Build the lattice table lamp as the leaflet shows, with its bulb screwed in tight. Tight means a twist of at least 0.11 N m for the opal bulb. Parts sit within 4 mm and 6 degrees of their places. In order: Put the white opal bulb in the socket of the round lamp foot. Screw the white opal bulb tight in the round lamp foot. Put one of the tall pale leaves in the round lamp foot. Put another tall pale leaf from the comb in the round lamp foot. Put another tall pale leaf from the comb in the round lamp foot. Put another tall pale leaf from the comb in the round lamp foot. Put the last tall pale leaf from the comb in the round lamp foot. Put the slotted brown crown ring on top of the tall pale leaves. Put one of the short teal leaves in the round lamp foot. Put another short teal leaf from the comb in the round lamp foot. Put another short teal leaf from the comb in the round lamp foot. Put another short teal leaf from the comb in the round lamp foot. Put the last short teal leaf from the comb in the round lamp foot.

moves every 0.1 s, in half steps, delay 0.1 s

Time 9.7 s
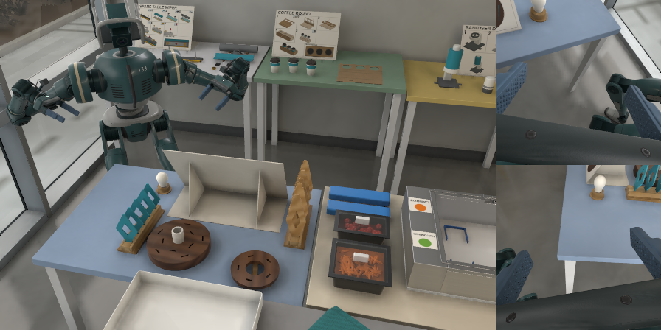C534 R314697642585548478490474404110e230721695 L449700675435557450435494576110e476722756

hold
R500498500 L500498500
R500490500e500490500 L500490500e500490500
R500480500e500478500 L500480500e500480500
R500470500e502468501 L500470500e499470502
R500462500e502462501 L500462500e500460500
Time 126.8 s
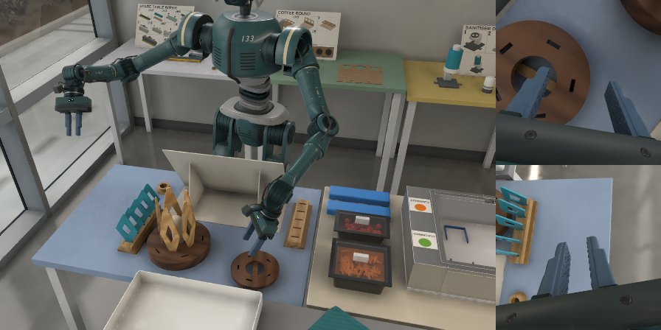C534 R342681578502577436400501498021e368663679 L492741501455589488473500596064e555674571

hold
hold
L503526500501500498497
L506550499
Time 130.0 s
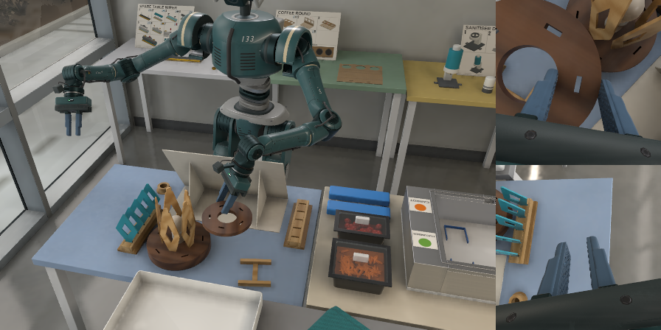C534 R342681578502577436400501498021e368663679 L470708515456588484465500594046e556669568

L426434531500496500500
L418450530500496500500
L409472529
L400488530498498499500
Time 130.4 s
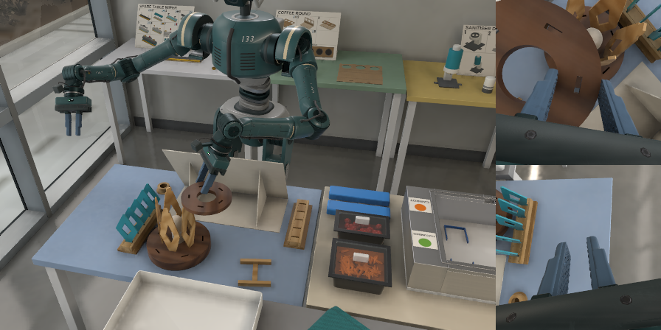C534 R342681578502577436400501498021e368663679 L454695522456588482463500593046e546665564

L402502528500498497500
L406510526501498498500
L425516520
L446516514
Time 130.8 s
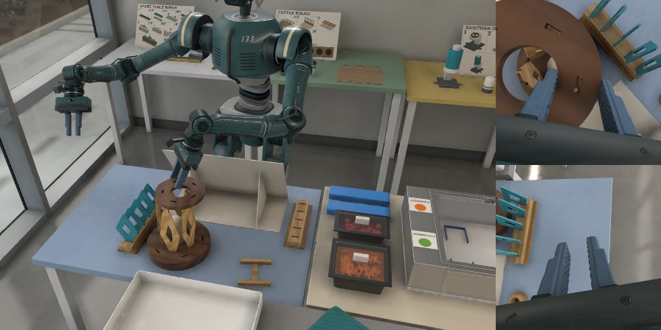C534 R342681578502577436400501498021e368663679 L435696528458589483462500592046e527664564

L473510508498498499500
L490502503
hold
hold
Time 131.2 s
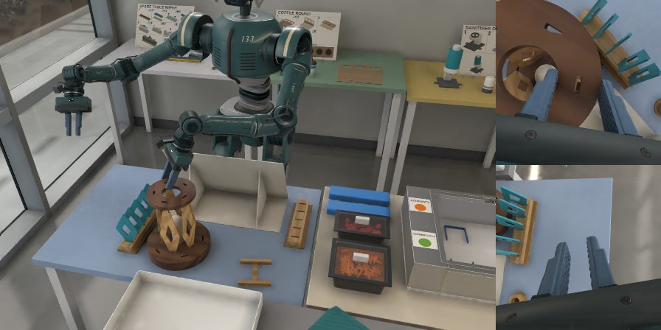C534 R342681578502577436400501498021e368663679 L428698530459589482461501592046e520663565

hold
L500500500
L500504503
L501506506499502502500
L501508506
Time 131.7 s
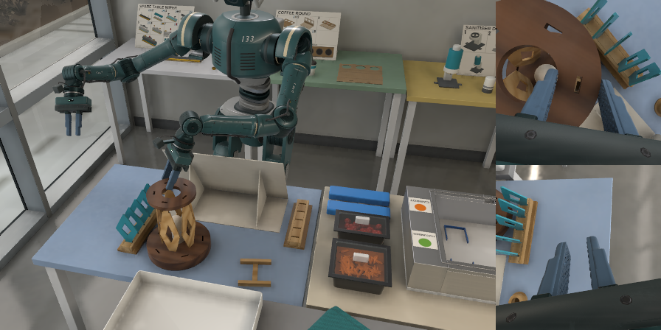C534 R342681578502577436400501497021e368663679 L428699530459589482461501592046e520664565

L500510503
L502512501
L500512500
L500512500
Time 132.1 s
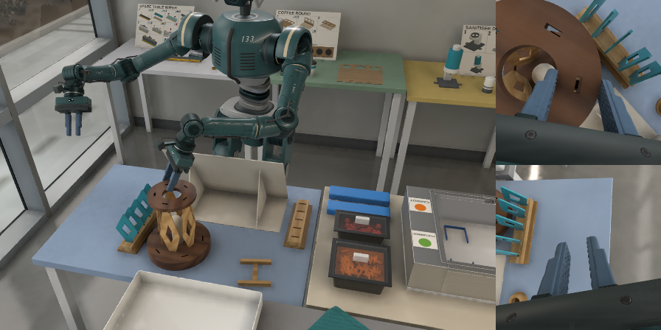C534 R342681578502577436400501497021e368663679 L428701530458589482462501592046e521665566

L500510500
L500510500
L500512500
L500512500
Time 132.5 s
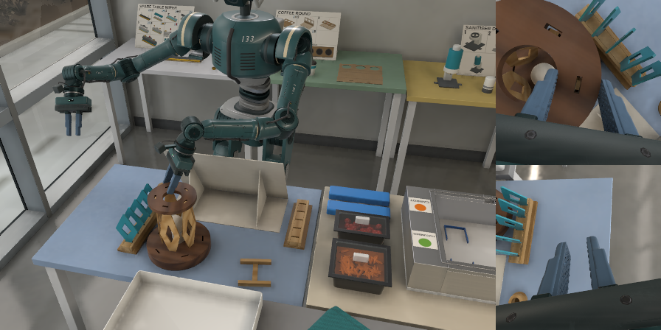C534 R342681578502577436400501497021e368663679 L428704530458589482462501592046e521666566

L502510501
L500506500
hold
L500502500
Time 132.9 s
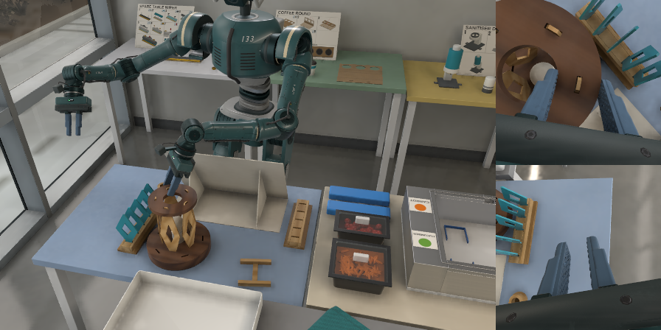C534 R342681578502577436400501497021e368663679 L428705530458589482462501592046e521667567

hold
L500502500500500500514
L500502500500500500512
hold
hold
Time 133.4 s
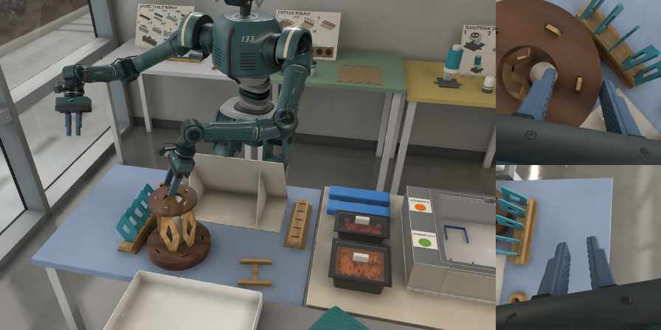C534 R342681578502577436400501497021e368663679 L428706530459589481462502592055e521667567

L500496500
L500478500
L501456498
L507444490500498503500
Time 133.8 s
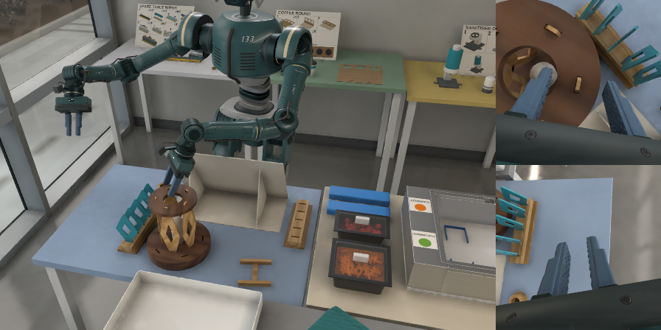C534 R342681578502577436400501497021e368663679 L428704530458589481462501592058e521666566

L515440479500496503500e507482490
L527436465499492504500
L533426453497488505500
L542420444495486507500
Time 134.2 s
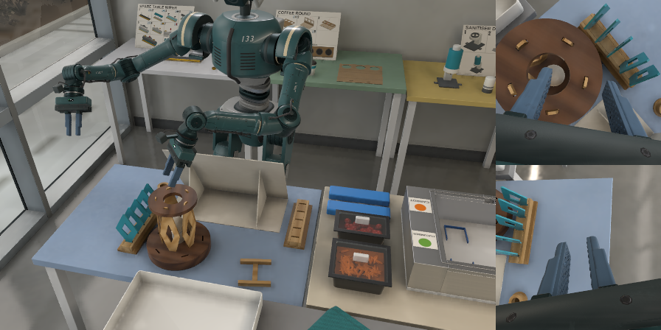C534 R342681578502577436400501497021e368663679 L431691526457588480459500591058e523662564

L542422444497486508500
L543422442497484508500
L540422443498484506500
L543420442495486507500
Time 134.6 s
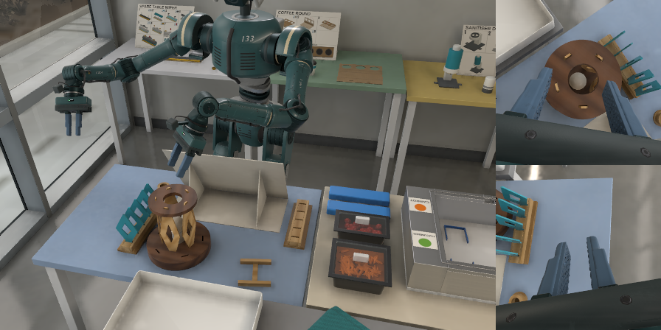C534 R342681578502577436400501497021e368663679 L440674514455585473449500586058e529655560

L542420444495486507500
L543420442495484507500
L542418444495484507500
L541422446495486507500
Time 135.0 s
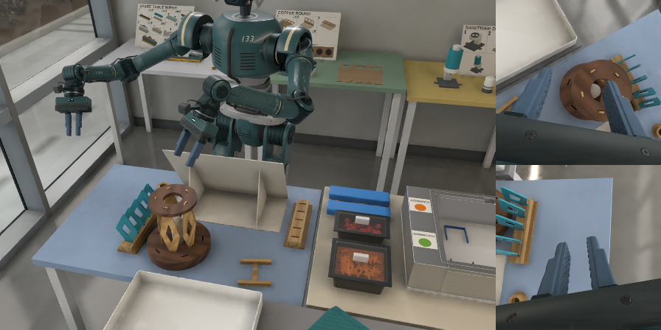C534 R342681578502577436400501497021e368663679 L448659504454582467441500581058e532646557

L542420444495486507500
L542424447495486507500
L539430452495486504500
L530444460495488504500
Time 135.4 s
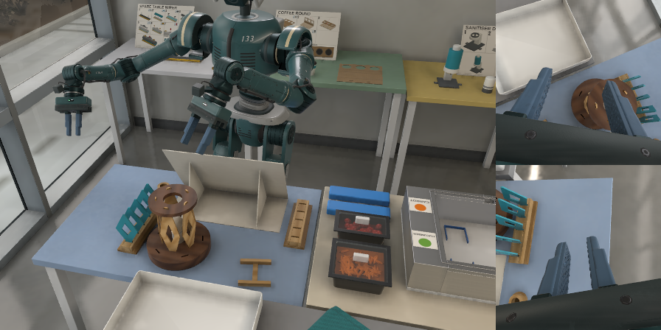C534 R342681578502577436400501498021e368663679 L458640491454578458432499573058e532636556

L521458471496492502500
L512476484
L505492493499498502500
L500500500
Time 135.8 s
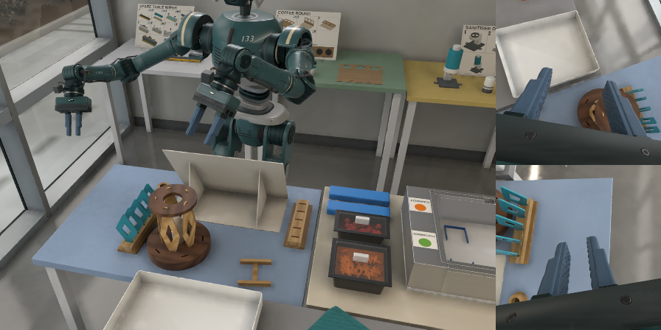C534 R342681578502577436400501498021e368663679 L463631484455577454428499569058e532629556

hold
L500500500
hold
B499498502
B498496504
